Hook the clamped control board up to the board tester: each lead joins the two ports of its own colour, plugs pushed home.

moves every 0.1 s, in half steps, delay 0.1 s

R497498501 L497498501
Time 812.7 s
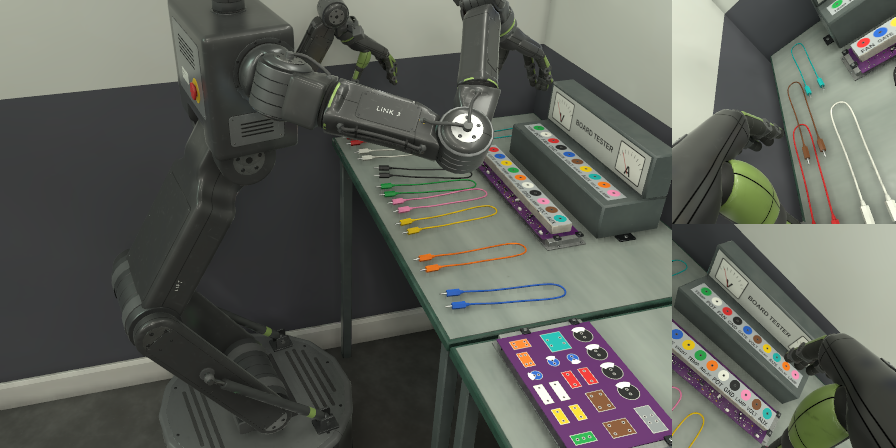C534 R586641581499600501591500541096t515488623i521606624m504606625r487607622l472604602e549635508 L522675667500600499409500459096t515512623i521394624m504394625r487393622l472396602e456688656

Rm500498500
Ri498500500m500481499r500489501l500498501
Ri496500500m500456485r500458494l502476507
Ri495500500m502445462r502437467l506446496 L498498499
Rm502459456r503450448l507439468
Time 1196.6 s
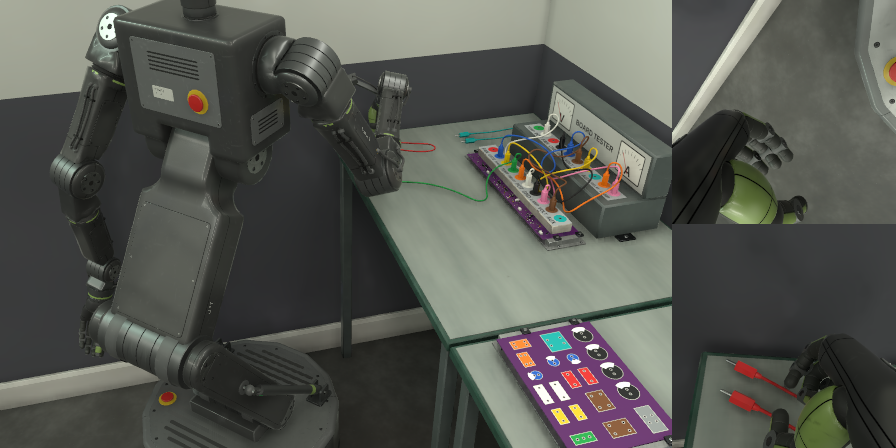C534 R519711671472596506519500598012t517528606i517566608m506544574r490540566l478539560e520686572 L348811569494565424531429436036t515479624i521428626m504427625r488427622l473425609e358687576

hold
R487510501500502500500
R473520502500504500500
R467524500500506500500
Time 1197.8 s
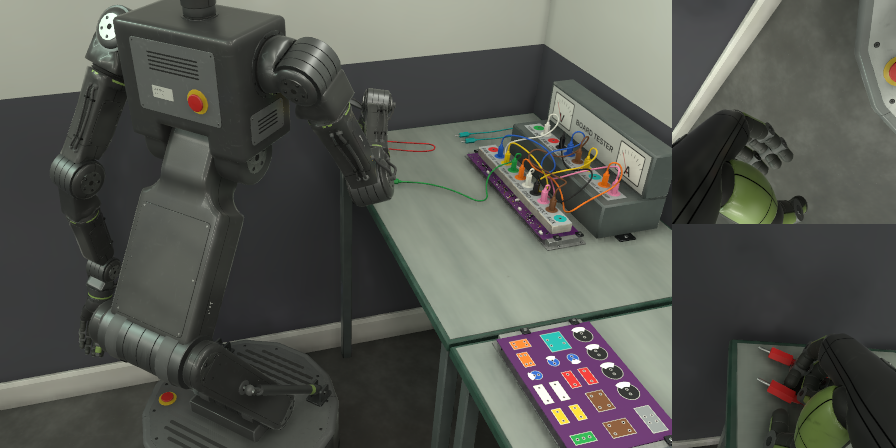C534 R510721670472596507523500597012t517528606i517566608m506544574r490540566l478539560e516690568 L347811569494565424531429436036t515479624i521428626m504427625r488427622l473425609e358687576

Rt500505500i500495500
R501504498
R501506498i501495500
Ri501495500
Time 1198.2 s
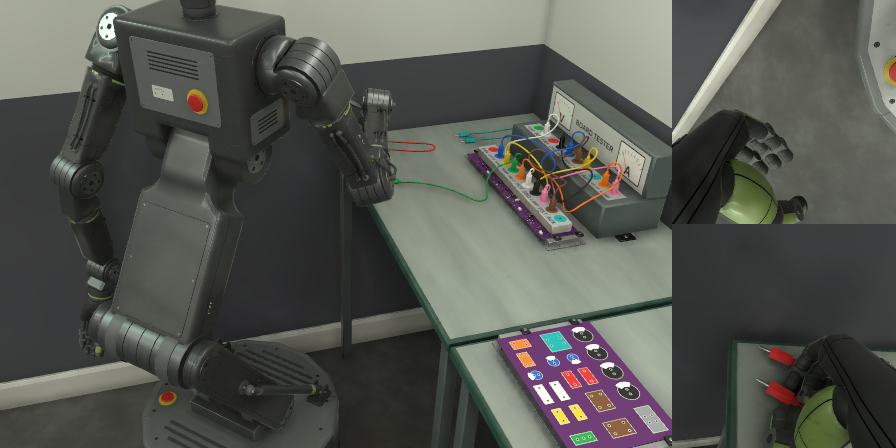C534 R510721670472596507523500597007t518532606i518563608m506544574r490540566l478539560e515690568 L347811569494565424531429436036t515479624i521428626m504427625r488427622l473425609e358687576

R500508500i501495500
Rt500501500i500495500
R501508498499500502500t500499500i500499500
R501508498t501507497i501493496m500500498r500500499l500500498
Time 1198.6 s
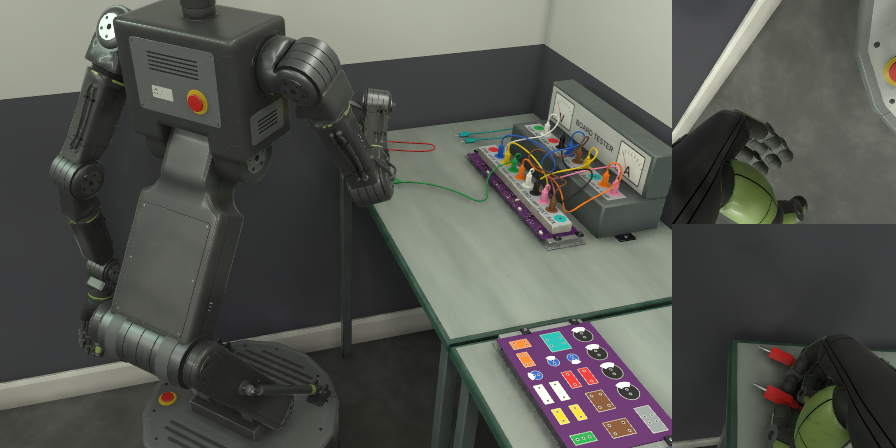C534 R510721670472596507523500597004t518533606i519559608m506544574r490540566l478539560e515690568 L347811569494565424531429436036t515479624i521428626m504427625r488427622l473425609e358687576

Rt502514493i503487492m500500497r500500497l501500497
R501508498t502518491i503485490m500500497
Rt502516492i503486492m500500497r500500497l501501497
Rt502517492i503485492m500500497r500500497
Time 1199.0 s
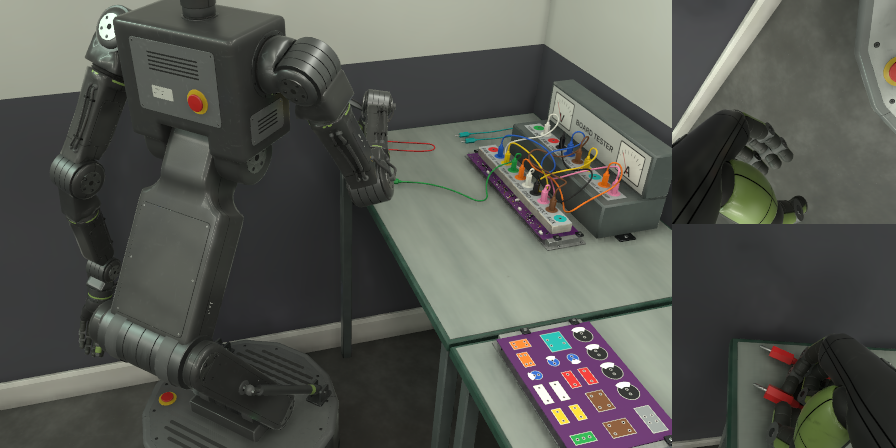C534 R510721670471595507523500597000t518535604i519556606m506544571r490540563l479539557e515690568 L347811569494565424531429436036t515479624i521428626m504427625r488427622l473425609e358687576

R502508501m500500497l500500498
Rm500500497r500500497l500500498
hold
Rm500500497r500501497l500501498
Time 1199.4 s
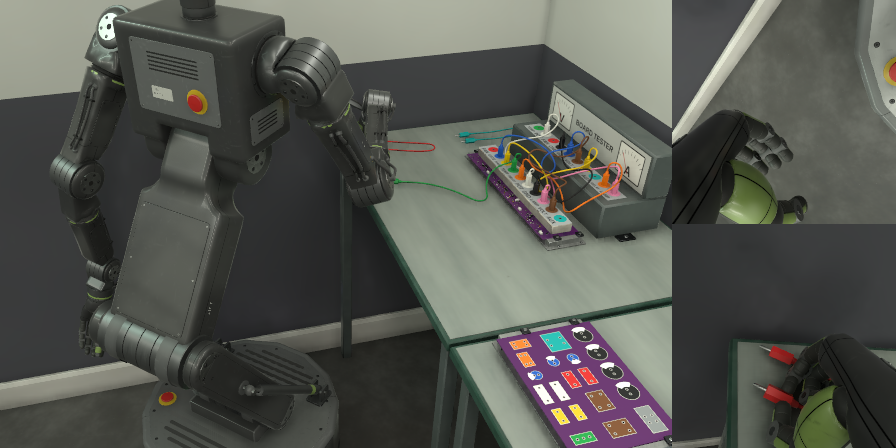C534 R510721670471596507523500597000t518535605i519556606m506544567r491540560l479540554e515690568 L347811569494565424531429436036t515479624i521428626m504427625r488427622l473425609e358687576

hold
Rm500500497l500501498
Rm500501498r499501499
hold
hold
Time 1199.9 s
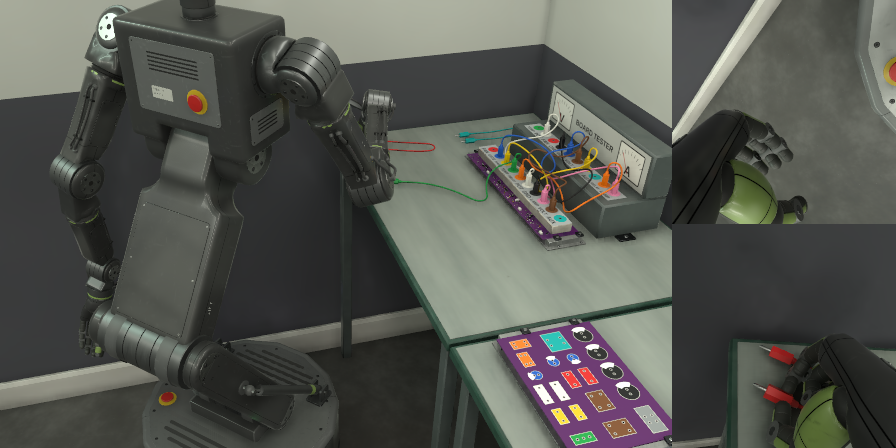C534 R510721670471596507523500597001t518535605i519556606m506545563r490542557l478541551e515690568 L347811569494565424531429436036t515479624i521428626m504427625r488427622l473425609e358687576

R502492501t501516492i503486492m500500499r500501499l500501499
R503482499498500499500t501514493i502488494
R513464499499500494500t501511495i502490495r500501499
R525450494498500489500t501506497i501494497r500501499
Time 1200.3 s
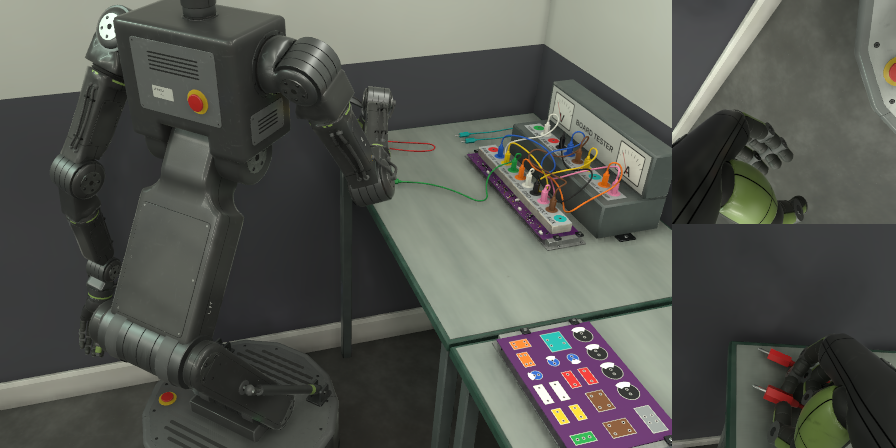C534 R511718670473596506523500597001t517535605i520557607m506545562r490543556l478542551e517689569 L348811569494565424531429436036t515479624i521428626m504427625r488427622l473425609e358687576

R542438489494502480500t501503498i500496499
R556438483492502471500t501504498
R564444481490502467500
R567452481489502465500
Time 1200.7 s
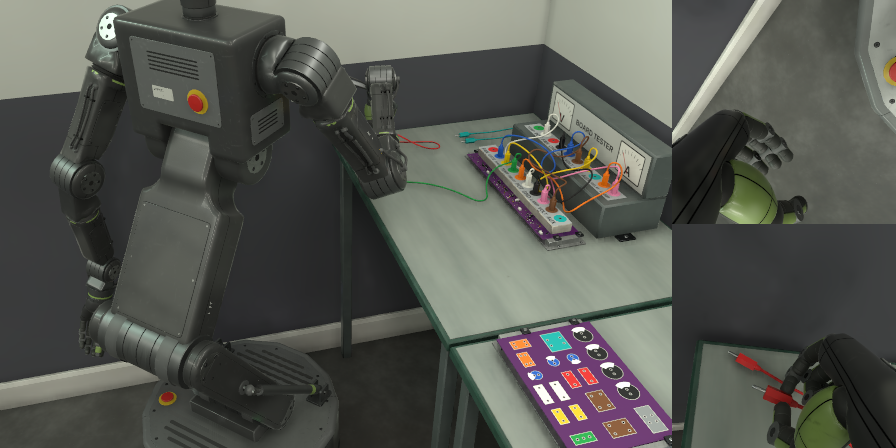C534 R521706667489599503524500597002t518534606i519557608m506545562r490543555l478542550e522686570 L347811569494565424531429436036t515479624i521428626m504427625r488427622l473425609e358687576

R567456481489500465500t500504498i500496498
R565456480489500465500
R568456479489502465500
R565458480489502465500t501504498
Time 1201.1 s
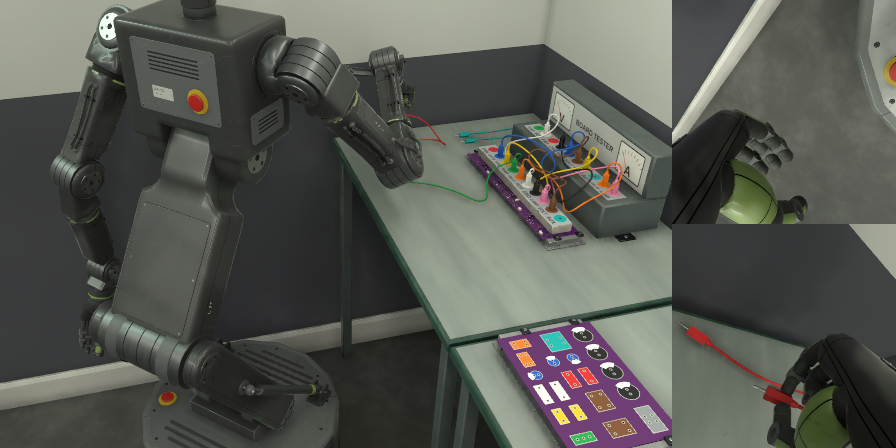C534 R537697662516599495525501597002t517534606i518557608m506545562r490543555l478542550e530680572 L348811569494565424531429436036t515479624i521428626m504427625r488427622l473425609e358687576

R567460481490502463500
R567462481490500463500
R571470478488500464500
R573480478488502464500
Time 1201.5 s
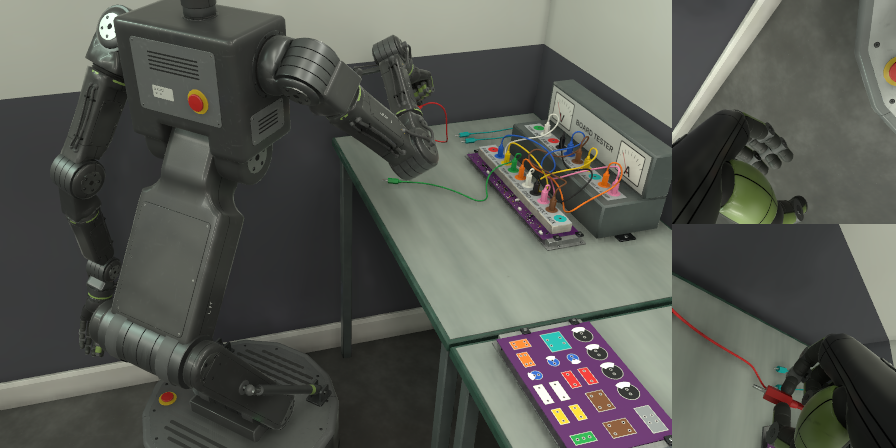C534 R552689657541590488526501596002t518534606i518557608m506545562r490543555l478542550e537674571 L348811569494565424531429436036t515479624i521428626m504427625r488427622l473425609e358687576

R576492477489502465500
R576496477492502464500
R578500474490502463500
R577500476489500465500
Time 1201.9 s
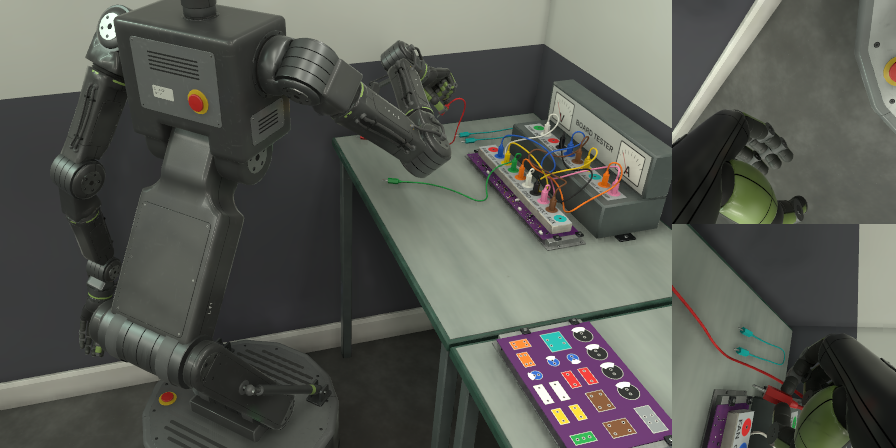C534 R572686651566572479529501596002t518534606i518557608m506545562r490543555l478542550e544670566 L348811569494565424531429436036t515479624i521428626m504427625r488427622l473425609e358687576

R579500477489500465500
R577500476490502463500
R576504477490502463500l500500501
R572510480491500466500
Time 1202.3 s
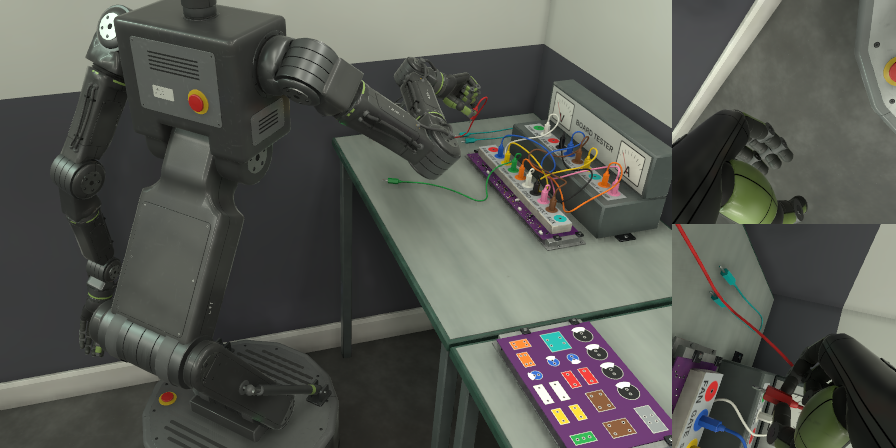C534 R590686646582550474530500595002t518534606i518557608m506545562r490543555l478542550e547668560 L348811569494565424531429436036t515479624i521428626m504427625r488427622l473425609e358687576

R555528488493500474500
R538546496493500481500e497504498
R522546502496500488500
R512534503500500493500i501497498
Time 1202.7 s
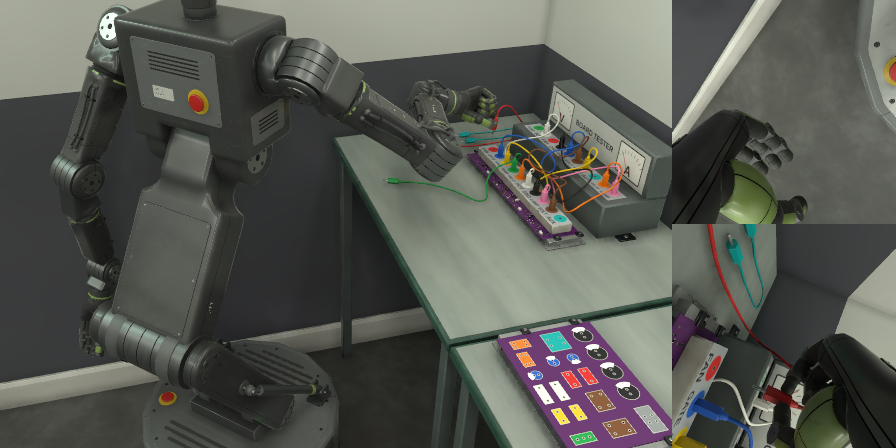C534 R600694644589536471531500595002t518534606i518557608m506545562r490543555l478542551e546668560 L348811569494565424531429436036t515479624i521428626m504427625r488427622l473425609e358687576

R503520502
hold
R499498502500500500500
hold
Rt501505497i500495498m500500501r500500501
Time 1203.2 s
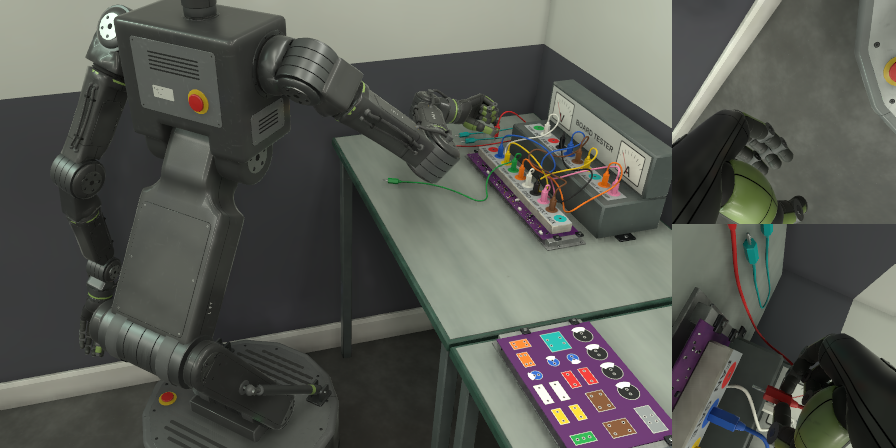C534 R600696645589535471531500595002t518534606i519558608m506545562r490543555l478542551e546669560 L348811569494565424531429436036t515479624i521428626m504427625r488427622l473425609e358687577

R499502502501500498500t501508496i501493497
R499506502499500497500
R497510501499500497500t501509496i501492497
R497510501500500496500
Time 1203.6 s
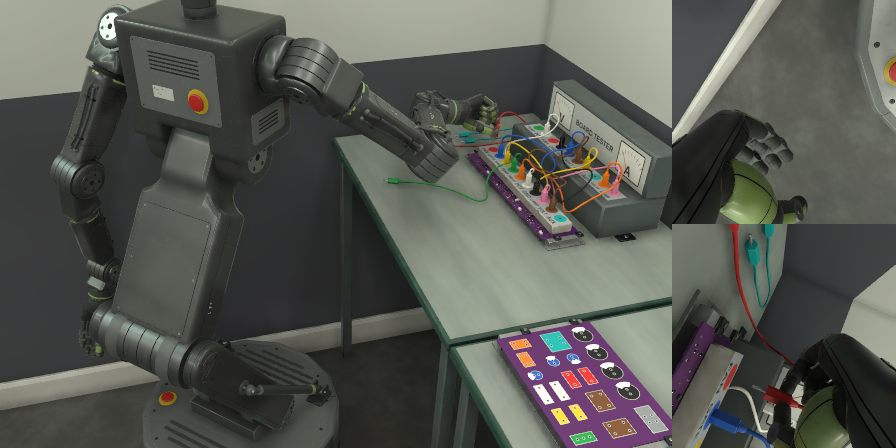C534 R600697645590533471531500595002t517534606i519557608m506545563r490543556l478542551e545670560 L348811569494565424531429436036t515479624i521428626m504427625r488427622l473425609e358687577

R498510499i502492496m500500499r500500499
R500510500499500497500
R500510500499500497500
R497510501499500497500
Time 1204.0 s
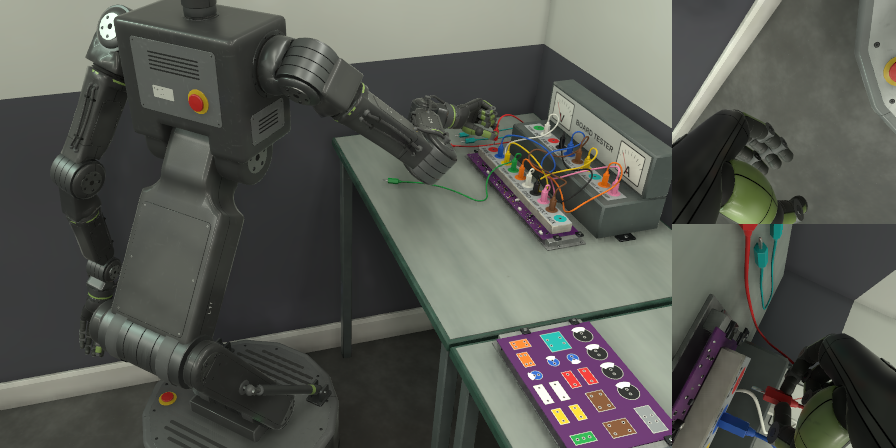C534 R600700645591531471531499595001t517535606i520557608m506545562r490543556l478542551e544671561 L348811569494565424531429436036t515479624i521428626m504427625r488427622l473425609e358687577

R499508502
R500508500
R500506500
R499506502
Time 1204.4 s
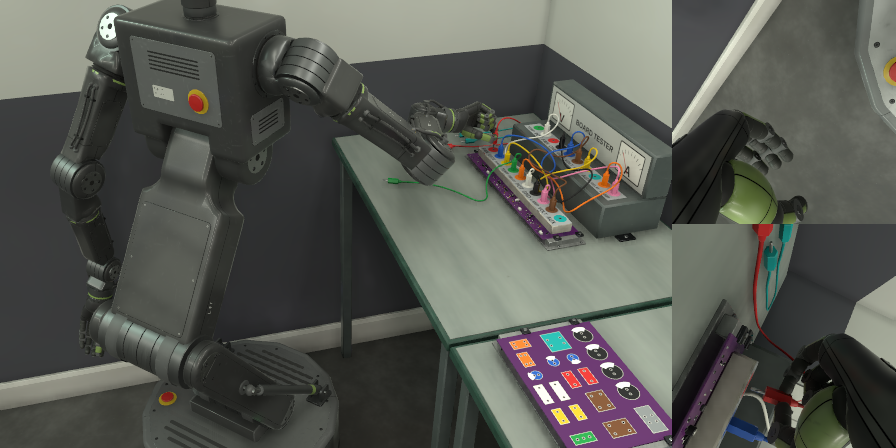C534 R600702645591530471531498595001t517535606i520557608m506545562r490543556l478542551e543672561 L348811569494565424531429436036t515479624i521428626m504427625r488427622l473425609e358687577

R499506502
R500504500
R500506500
R501508498t503511494i500490495
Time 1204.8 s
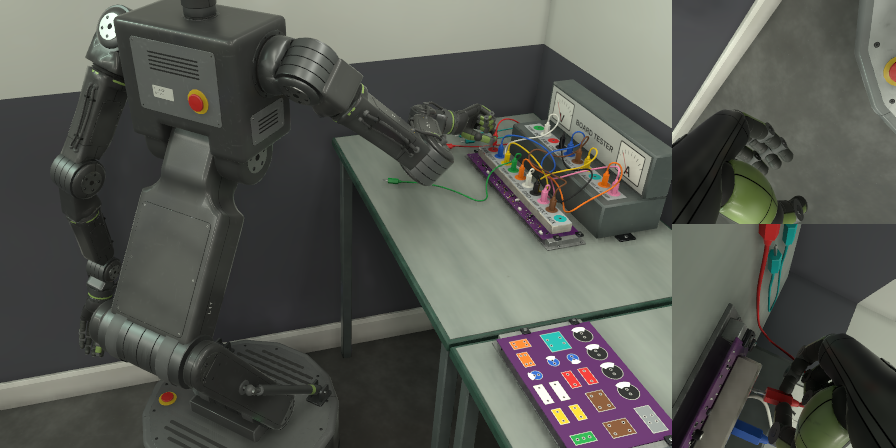C534 R600702645591530471531498595001t516535606i520557608m506545562r490543556l478542551e543672561 L348811569494565424531429436036t515479624i521428626m504427625r488427622l473425609e358687577

Rt504513493i501488493
R499508497t504515492i502487493
R500508500t505516491i503485491
Rt505517490i502484490
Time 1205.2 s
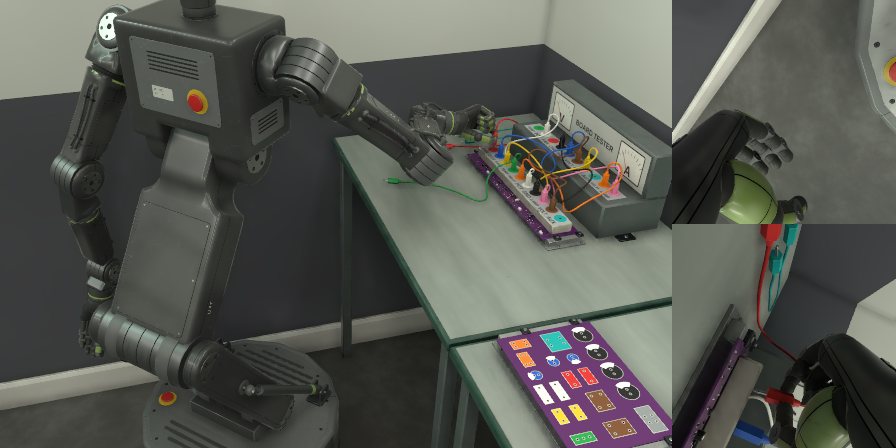C534 R600703645591530471531498595000t516536605i520557608m506545562r490543556l478542551e543672561 L347811569494565424531429436036t515479624i521428626m504427625r488427622l473425609e358687577

R501500498t505518489i502483489
hold
Rt505518489
hold
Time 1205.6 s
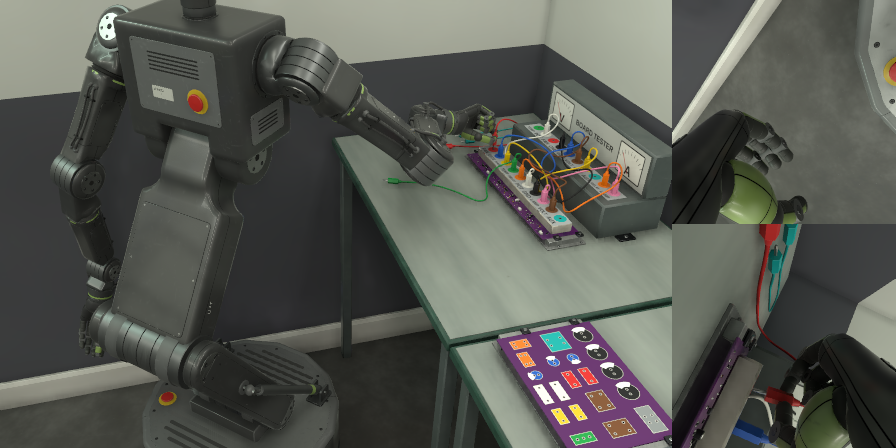C534 R600703645591531471531498595000t517536605i519556607m506545562r490543556l478542551e543672561 L348811569494565424531429436036t515479624i521428626m504427625r488427622l473425609e358687577

hold
hold
R500492500
R498484499
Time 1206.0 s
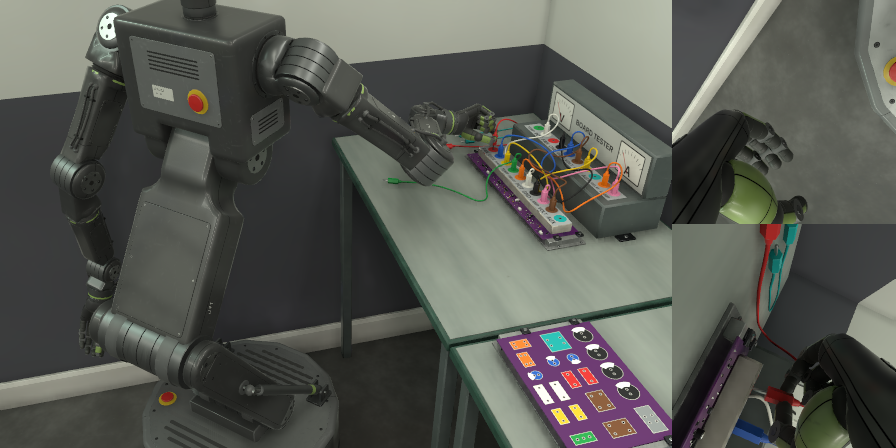C534 R600702645591531471531498595000t517536605i519556607m506545562r490543556l478542551e543672561 L348811569494565424531429436036t515479624i521428626m504427625r488427622l473425609e358687577

R500484500t504517490i503485491l501500499
R500492500t503512493i501489494
Rt503508496i501493497l500500499
hold
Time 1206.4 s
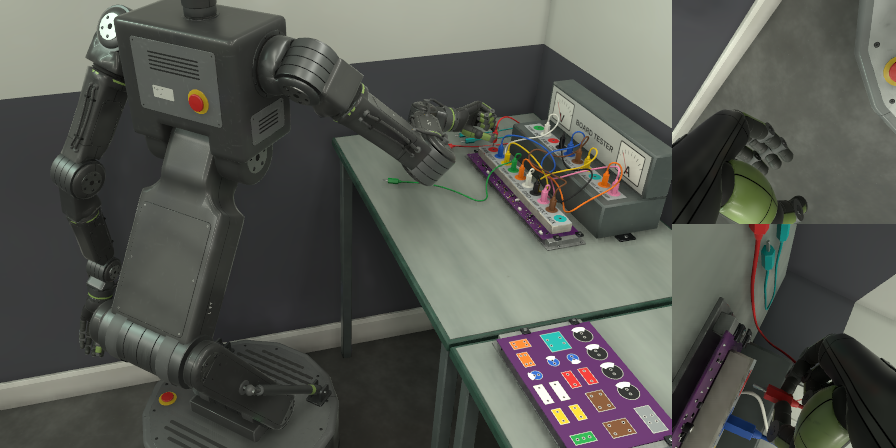C534 R600700645591531471531498595000t519535606i518556607m506545562r490543555l478542550e544671561 L348811569494565424531429436036t515479624i521428626m504427625r488427622l473425609e358687576

hold
Rt501509496
hold
R499500502
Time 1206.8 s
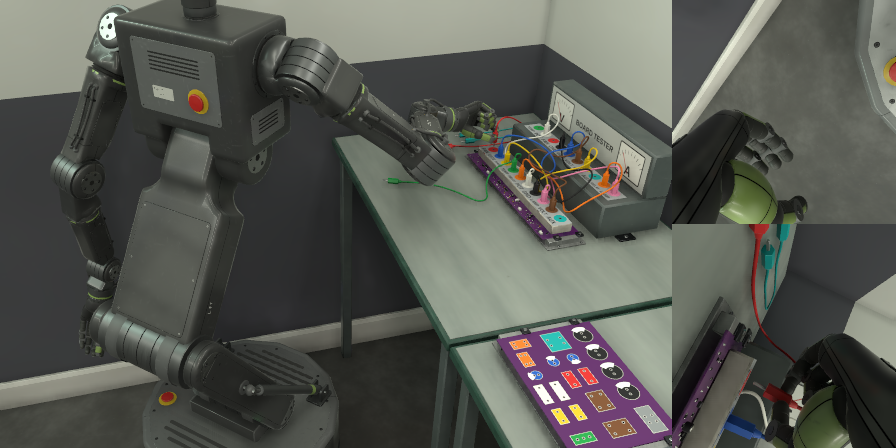C534 R600700645591530471531498595001t519535606i518557608m506545562r490543555l478542550e544671561 L348811569494565424531429436036t515479624i521428626m504427625r488427622l473425609e358687577

hold
R499498502
hold
hold
R500500500496500500500
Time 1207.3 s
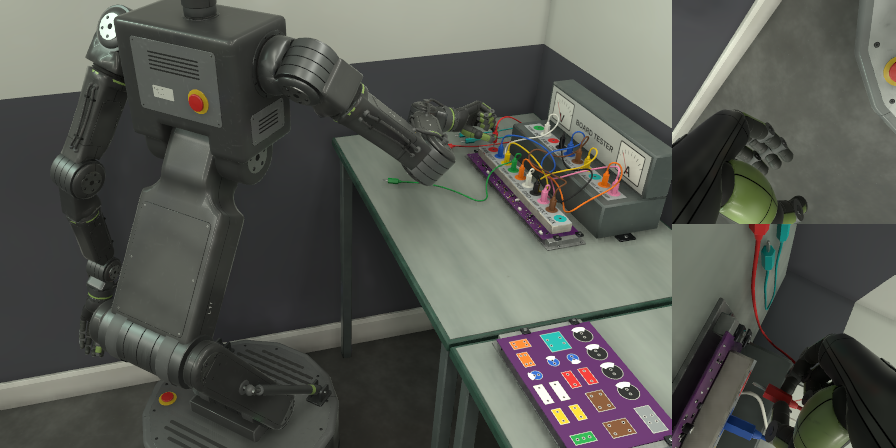C534 R600700645591530471531498595001t519535606i518557608m506545562r490543555l478542550e544671561 L348811569494565424531429436036t515479624i521428626m504427625r488427622l473425609e358687577

R500502500490500501500
R500502500487500501500
R500502500
R499504502497500501500
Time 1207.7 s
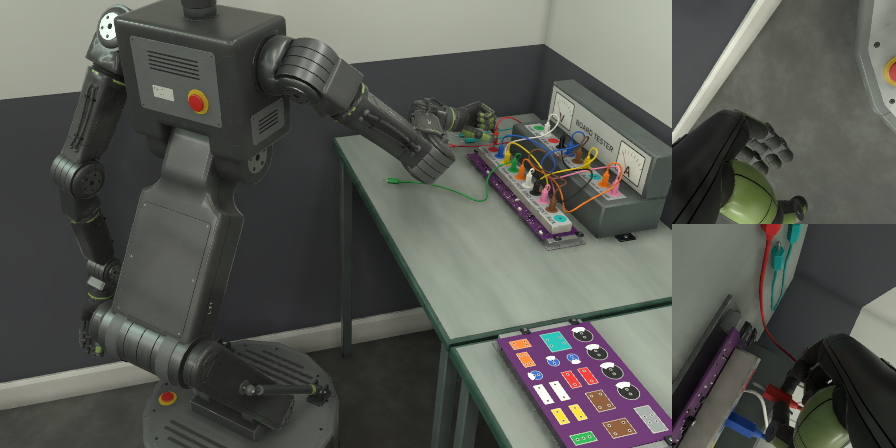C534 R600701644591529469531505595001t519535606i518557608m506545562r490543555l478542550e544671562 L348811569494565424531429436036t515479624i521428626m504427625r488427622l473425609e358687577

R499506502
R500506500
R500506500
R500506500
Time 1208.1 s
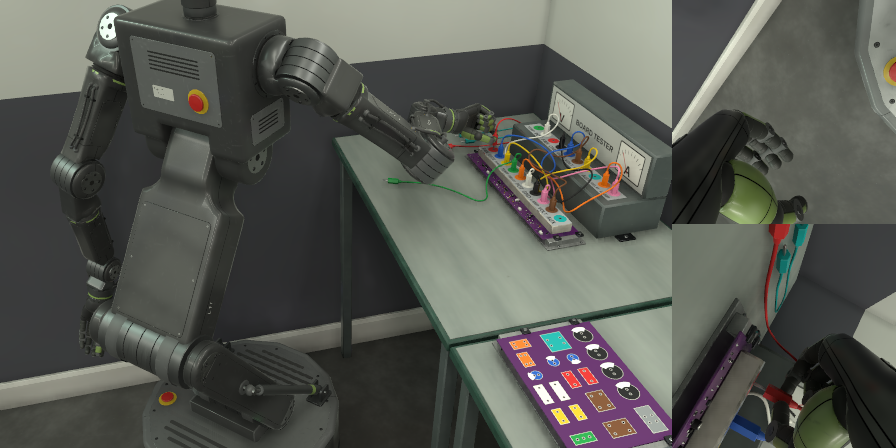C534 R600703645591529469531505595001t519535606i518557608m506545562r490543555l478542550e543671562 L348811569494565424531429436036t515479624i521428626m504427625r488427622l473425609e358687577

R500504500
R500504500
R500506500t501510495i502491496l501500501
Rt501512493i502490494
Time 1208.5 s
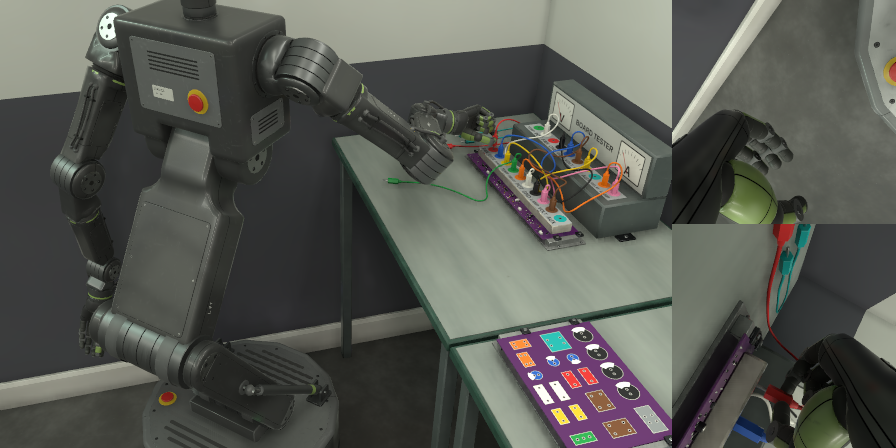C534 R600703645591529469531505595001t518535606i519557608m506545562r490543555l478542550e543672562 L348811569494565424531429436036t515479624i521428626m504427625r488427622l473425609e358687577

Rt501514493i502488493
Rt502515491i503486491
Rt503517490i502484490
Rt503518489i501482488
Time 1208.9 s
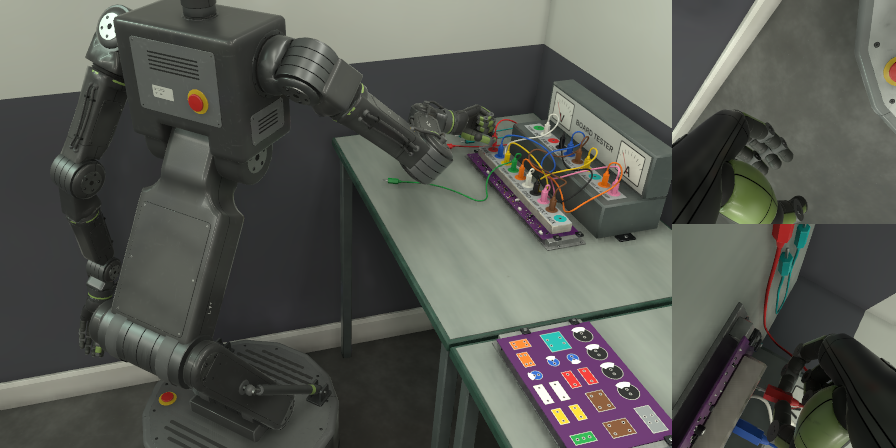C534 R600703645591529469531505595000t518536605i520557608m506545562r490543556l478542551e543672563 L348811569494565424531429436036t515479624i521428626m504427625r488427622l473425609e358687577

Rt504521487i504480487
R499508497502500501500t504523484i505478484
R499512494506500502500t504524484
R499518494506500502500
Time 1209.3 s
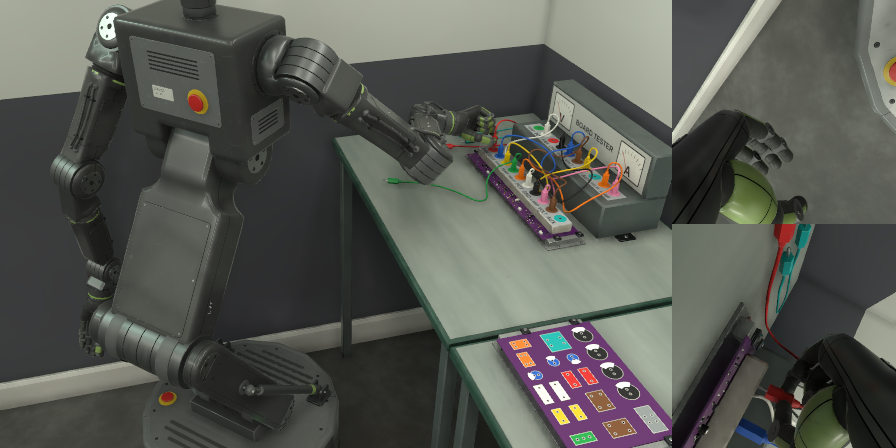C534 R600704645591530469531504595000t517536605i519557607m506545562r490543556l478542551e543672562 L348811569494565424531429436036t515479624i521428626m504427625r488427622l473425609e358687577

R498520496504498500500
R496522495503500499500
R497526493
R495530492500500500500
